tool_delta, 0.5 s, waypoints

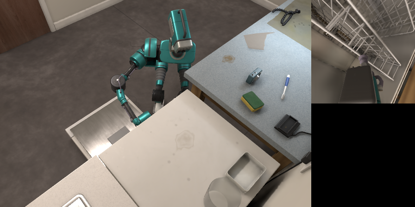R 72 1286 619, 51 64 -57, 0 66 75, 40. Camera 1870, 2 82 58, 100 -3 0

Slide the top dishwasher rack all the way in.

R494487518500500500500
